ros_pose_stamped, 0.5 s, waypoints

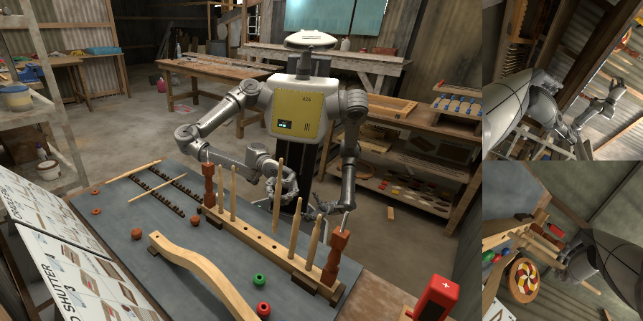R 687 62 951, 100 9 0, -9 100 0, 13, tips 16 36 134, 26 65 135, 7 65 135, -12 47 60. L 260 139 634, 32 -56 77, -84 22 50, 104, tips 9 10 133, 25 -112 135, 6 -113 135, -11 -113 131. Base. Camera 1268 165 1395, -82 -30 -49, -36 93 2
right_pose: {position: {x: 0.6872, y: 0.0620, z: 0.9505}, orientation: {x: -0.031, y: 0.705, z: 0.033, w: 0.708}}
right_gripper: {position: 0.0130}
right_thumb: {thumb_x: 0.0161, thumb_y: 0.0355, thumb_z: 0.1339}
right_index: {index_x: 0.0258, index_y: 0.0648, index_z: 0.1349}
right_middle: {middle_x: 0.0071, middle_y: 0.0646, middle_z: 0.1355}
right_ring: {ring_x: -0.0115, ring_y: 0.0471, ring_z: 0.0602}
left_pose: {position: {x: 0.2596, y: 0.1386, z: 0.6344}, orientation: {x: 0.339, y: -0.026, z: 0.525, w: 0.780}}
left_gripper: {position: 0.1037}
left_thumb: {thumb_x: 0.0088, thumb_y: 0.0099, thumb_z: 0.1331}
left_index: {index_x: 0.0249, index_y: -0.1125, index_z: 0.1348}
left_middle: {middle_x: 0.0065, middle_y: -0.1126, middle_z: 0.1353}
left_ring: {ring_x: -0.0114, ring_y: -0.1133, ring_z: 0.1313}
base: {forward: 0.0000, left: 0.0000, turn_left: 0.000}

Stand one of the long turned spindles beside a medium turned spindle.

right_pose: {position: {x: 0.7256, y: 0.0749, z: 0.9421}, orientation: {x: -0.031, y: 0.707, z: 0.034, w: 0.706}}
right_gripper: {position: 0.0000}
right_thumb: {thumb_x: 0.0181, thumb_y: 0.0515, thumb_z: 0.1289}
right_index: {index_x: 0.0246, index_y: 0.0576, index_z: 0.1326}
right_middle: {middle_x: 0.0059, middle_y: 0.0562, middle_z: 0.1322}
right_ring: {ring_x: -0.0115, ring_y: 0.0465, ring_z: 0.0600}
left_pose: {position: {x: 0.2596, y: 0.1385, z: 0.6344}, orientation: {x: 0.340, y: -0.027, z: 0.525, w: 0.780}}
